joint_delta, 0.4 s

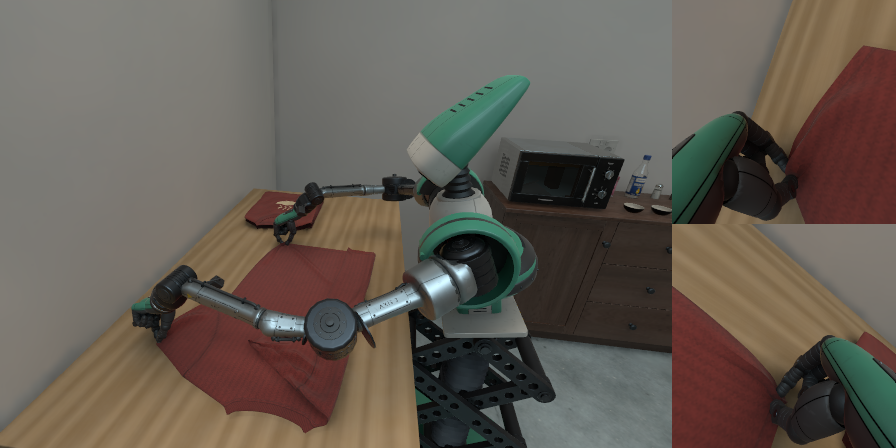R joints 73 57 -63 102 49 -67 46, 610 -242 814, 0 0 -100, 100 0 0, 0, tips 16 38 122, 16 56 123, 7 44 68, -10 40 60, -21 40 55. L joints 78 33 -48 52 63 -58 -32, 747 295 813, 14 18 -97, -82 58 -1, 0, tips 16 -39 121, 17 -56 122, 6 -44 66, -9 -40 59, -21 -39 53. Torso joints 164. Base. Camera 229 872 1434, 16 -89 -42, -98 -19 4

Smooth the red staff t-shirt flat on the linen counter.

R495505499509495500505500t501505499i501496499m500500496r500501497l500501497 L494507502508502499500500t500497499i500504500m500499498r499499498l500499498
